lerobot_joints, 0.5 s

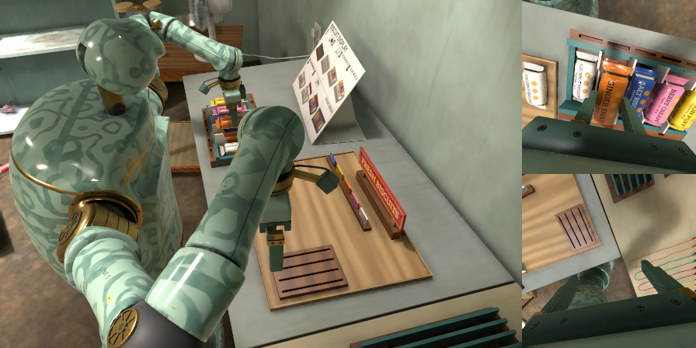R joints 141 57 -98 122 -102 125 -158, 370 -244 314, 0 0 -100, 0 -100 0, 110. L joints 49 108 -50 134 118 -86 -118, 305 429 111, 1 -1 -100, -12 99 -1, 41. Torso joints 273. Base. Camera 335 -679 838, 4 75 -66, 100 -8 -3
{"right_j1.pos": 140.8, "right_j2.pos": 57.4, "right_j3.pos": -98.3, "right_j4.pos": 121.7, "right_j5.pos": -101.8, "right_j6.pos": 125.5, "right_j7.pos": -158.4, "right_grip.pos": 100, "left_j1.pos": 48.5, "left_j2.pos": 108.2, "left_j3.pos": -50.3, "left_j4.pos": 133.8, "left_j5.pos": 118.1, "left_j6.pos": -85.6, "left_j7.pos": -117.5, "left_grip.pos": 38, "t1.pos": 273.5, "forward.pos": 0.0, "left.pos": 0.0, "turn_left.pos": 0.0}

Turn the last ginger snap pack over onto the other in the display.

{"right_j1.pos": 140.8, "right_j2.pos": 57.4, "right_j3.pos": -98.3, "right_j4.pos": 121.7, "right_j5.pos": -101.8, "right_j6.pos": 125.5, "right_j7.pos": -158.5, "right_grip.pos": 100, "left_j1.pos": 46.7, "left_j2.pos": 105.8, "left_j3.pos": -54.7, "left_j4.pos": 133.3, "left_j5.pos": 110.6, "left_j6.pos": -80.7, "left_j7.pos": -117.6, "left_grip.pos": 36, "t1.pos": 273.5, "forward.pos": 0.0, "left.pos": 0.0, "turn_left.pos": 0.0}
